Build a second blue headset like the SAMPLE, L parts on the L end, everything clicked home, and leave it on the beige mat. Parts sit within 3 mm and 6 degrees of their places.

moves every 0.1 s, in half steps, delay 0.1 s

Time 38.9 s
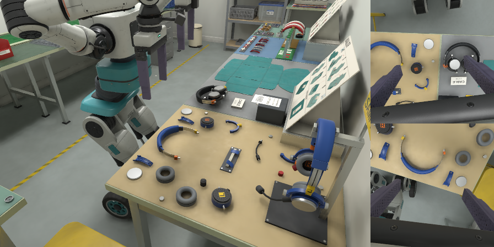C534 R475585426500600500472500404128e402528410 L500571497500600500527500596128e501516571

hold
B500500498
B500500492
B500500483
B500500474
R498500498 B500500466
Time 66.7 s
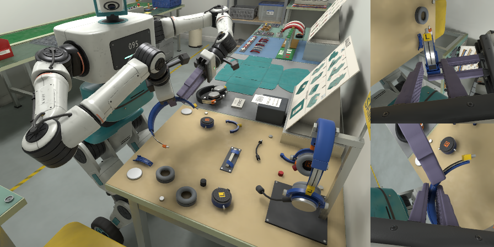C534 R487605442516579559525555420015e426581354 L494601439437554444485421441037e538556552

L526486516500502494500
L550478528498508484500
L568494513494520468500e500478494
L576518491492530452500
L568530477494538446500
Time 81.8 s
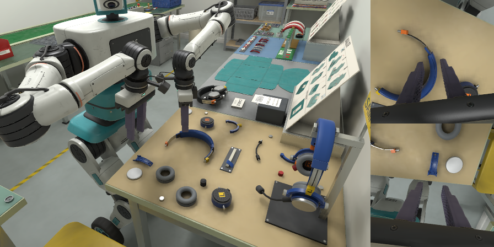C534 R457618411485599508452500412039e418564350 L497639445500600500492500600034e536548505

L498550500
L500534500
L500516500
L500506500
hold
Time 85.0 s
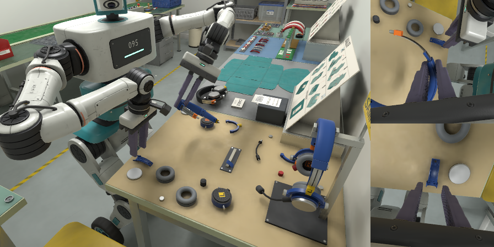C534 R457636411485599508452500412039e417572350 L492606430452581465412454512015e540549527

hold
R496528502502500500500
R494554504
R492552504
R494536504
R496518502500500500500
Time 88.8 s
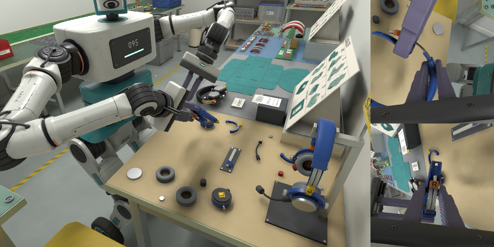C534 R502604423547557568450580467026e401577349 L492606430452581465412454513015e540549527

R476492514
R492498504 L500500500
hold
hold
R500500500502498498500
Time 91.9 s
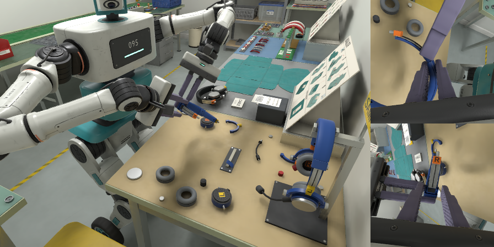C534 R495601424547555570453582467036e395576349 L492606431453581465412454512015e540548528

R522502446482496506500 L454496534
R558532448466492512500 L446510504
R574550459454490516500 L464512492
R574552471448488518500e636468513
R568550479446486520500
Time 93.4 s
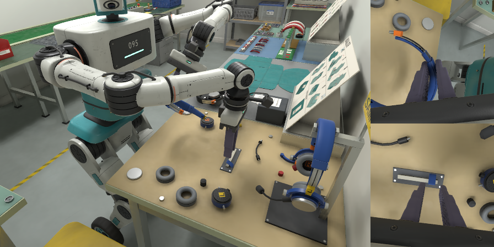C534 R534633404499600500456500410029e463565380 L481606437453581465412454512015e539546531

R500500500
R500506500
R500528500
R502548500
R502548500502500500500
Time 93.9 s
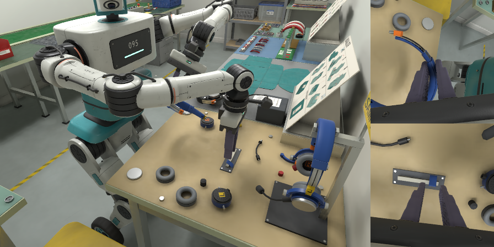C534 R534636404500600500456500410029e463567379 L481606437453581465412454512015e539546531

R500536500
R500518500
hold
hold
R500500500500500500470
hold
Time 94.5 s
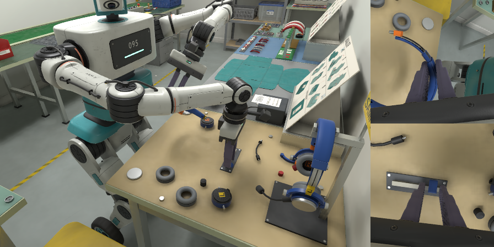C534 R534644404500600501456501410029e463571380 L481606437453581465412454512015e539546531

hold
hold
hold
hold
R500490500494502490500 L512500522
R498484500488502478500 L526500544e498504554
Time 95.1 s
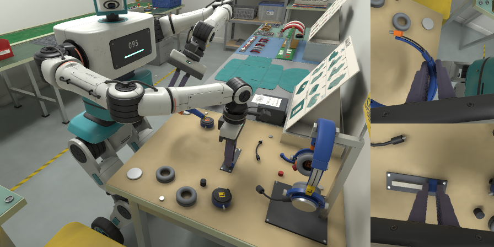C534 R534644404500600501456501410016e463571380 L481606437453581465412454512015e539546531

R494488500482502464500 L534500560e495508570
R492498500480502458500 L539500562e493516576
R494504502482502458500 L534500554e491516566
R496506504484502464500 L524500540e490508544
R494512504488500476500 L512500520
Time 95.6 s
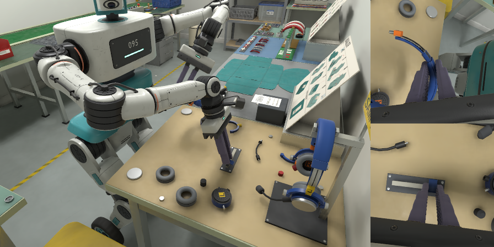C534 R533642404532594484454501411016e453568368 L490606451453581465412454512015e538550549

R496514502494500488500 L504500506
R498510502
R498504500
R498502500500500500500
hold
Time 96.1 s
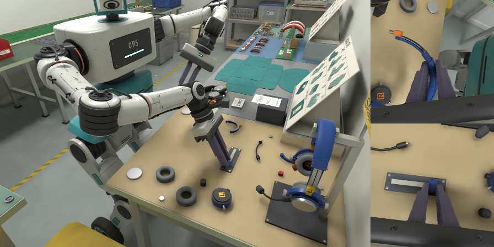C534 R532644405542588479454501411016e451570367 L492606454452581465412454512015e537550551

R500500500
R500500500500500500513
hold
hold
hold
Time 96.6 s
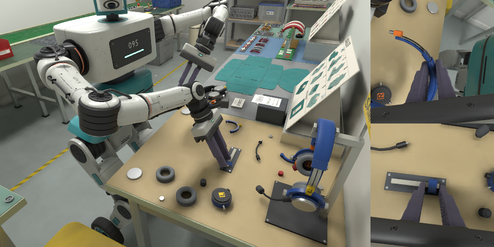C534 R532644405543588479454501411029e451570367 L492606454453581465412454512015e537550551

R498496500
R490474504504504500500
R484454508508512502509 L504498502498500504500
R486460506518530504500 L524488506494498516500
R494476504528548506500 L546476512492498532500
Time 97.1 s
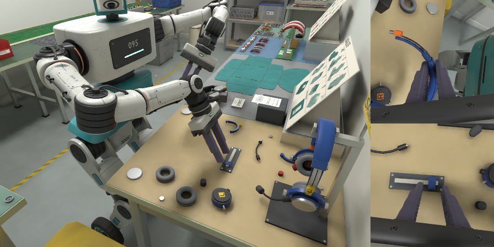C534 R529637406539590481444507418038e450568366 L494605454449578463415449513015e536552554

R498488502530558508500 L556470516488498548500
R498490502528560508500 L560468516486498560500
R500488500526560510500 L560466516487500562500
R500490498526560510500 L560466514486502560500
R502490498524560510500 L554470512490502548500
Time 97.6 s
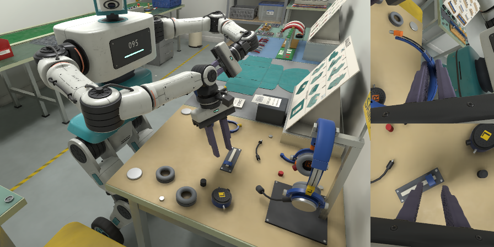C534 R529634406524596488410517460038e453569368 L509596458420541456447417519015e536564558

R502490498520560512500 L546476512492502534500
R504490498518562514500 L526486506496500518500
R506490496516562514500
R508492494514562514500 L498498500
R510494494510558514500
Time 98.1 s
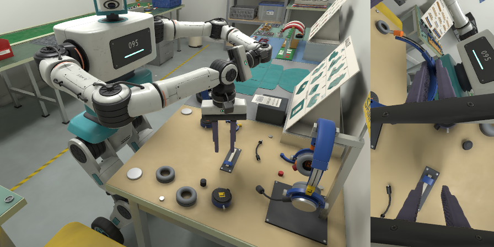C534 R530631405507600497402508520038e458569373 L517592460413520455467409524015e537570554

R512510492506538510500 L500500500
R514526490502518504500
R510522492500506502500
hold
hold
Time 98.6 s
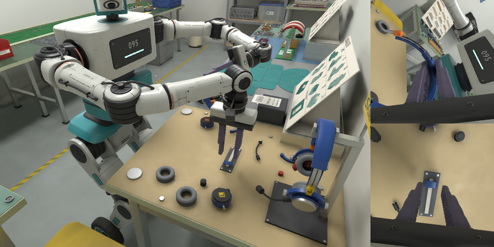C534 R533634403499600500410499544038e462570379 L517592460413520455467409524015e537570555

hold
R502526500500500498500
R502552500
R502552500
R502534500
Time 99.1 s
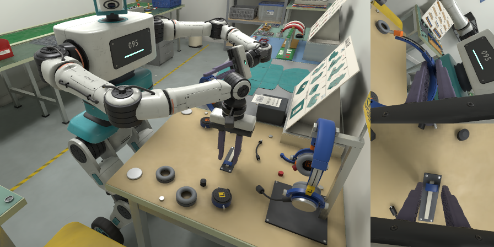C534 R533641403500600500410500544038e462573378 L517592460413520455467409524015e537570555

R500516500
hold
R500500500
R500500500500502500462
hold
hold
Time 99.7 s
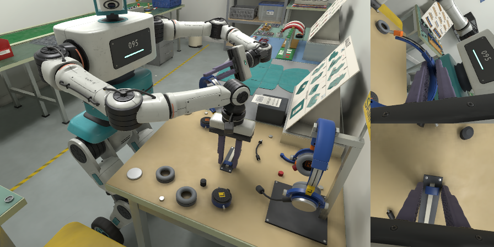C534 R533645403500600500410500545038e462575379 L517592460413520455466409524015e537570555

hold
hold
hold
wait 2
R498470508500496498500 L504502498502502498500
R496438518502492498500 L506504498504504498500
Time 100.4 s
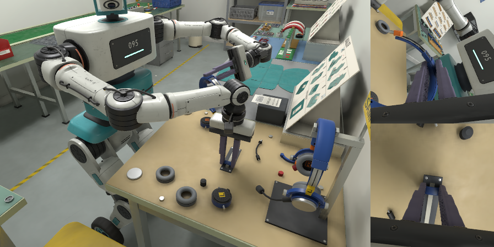C534 R533645403500600500411500545026e462575379 L517592460413520455467409524015e537570555

R490418534504480496500 L502502500504504498500
R486410550506468494500
R484406558506460492500 L500500500
R483406564508456492500
R483408566508452490500
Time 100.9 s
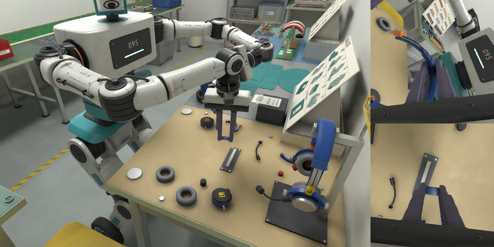C534 R530623414506600504403505523026e461566376 L518593460412523458466409522015e538570552

R483410568508450488500
R483412570508450486500
R483414570506452486500
R483416572504458486500
R483420578502464488500
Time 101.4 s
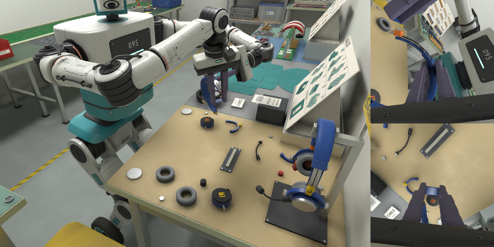C534 R525595435514598516405518474026e462554379 L518593460412523458466409522015e538570552

R487440582502476492500
R493466580502488496500
R498502556
R504528528
R504526510
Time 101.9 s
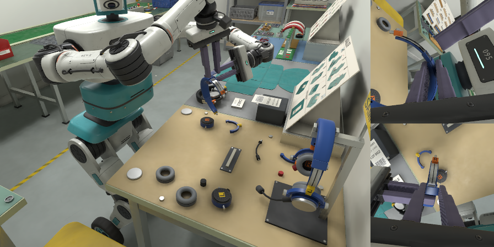C534 R523586454517597519412523459026e467550387 L518593460412523458466409522015e538570552

R502510502
hold
hold
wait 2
R500502498
R502504498498500500500
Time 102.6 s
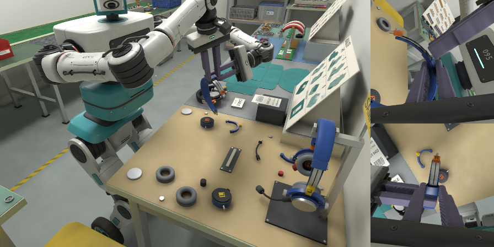C534 R523588454517597519412524460026e467551387 L518593460412523458466409522015e538570552

R502508500
R502508502
R500508500
R500504500500500500510
R500502500500500500508
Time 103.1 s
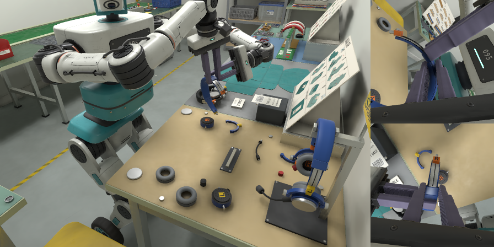C534 R523590454517597519412523459026e467552387 L518593460412523458466409522015e538570552

hold
hold
hold
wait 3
R500494498
R498488498
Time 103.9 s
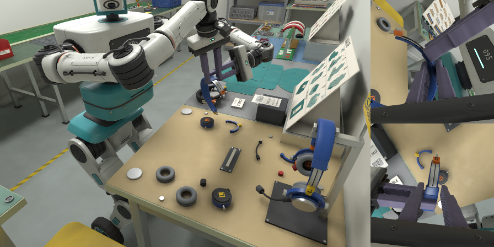C534 R524590454517597519412523459034e467552387 L518593460412523458466409522015e538570552

hold
hold
R500500500500500500465
hold
hold
hold
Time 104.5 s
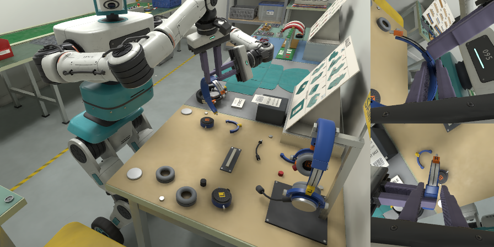C534 R523589454517597519412523459034e467551387 L518593460412523458466409522015e538570552

hold
hold
hold
R502504500
R502508500 L500498500
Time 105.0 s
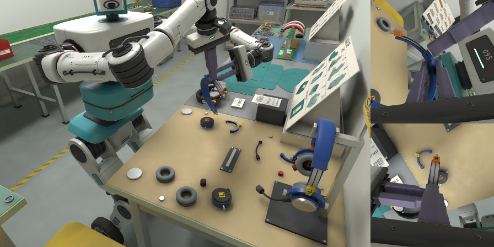C534 R523589454517597519412523459000e467551387 L518593460412523458466409522015e538570552

R500512502 L500492498498500502500
R500514502 L498484496496500502500
R500520504500500502500 L496476494492500504500e500494500
R500526504 L496468494490500506500e500494500
R500528504 L496468494e500498500
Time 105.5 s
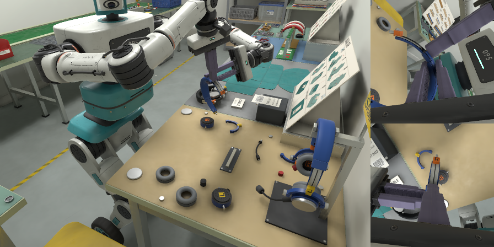C534 R524590454517597519412524459000e467552387 L518593460412522457467408522015e538569552

Le500500500
L496470494488502502500
hold
L498472494
R500520502 L498480494490500502500
R500512500 L498488496494500500500
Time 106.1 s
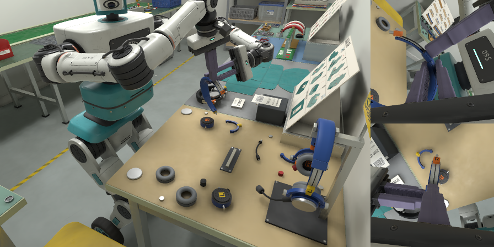C534 R524590454517597520412524460000e467552387 L518592460412522458467408522015e538569552

R500506500498500500500 L500496498496500498500
R498496496 L498506498500500498500
R492474480 L484522486514498492500
R486450460 L470540472530494482500
R479442430 L462548462542490474500
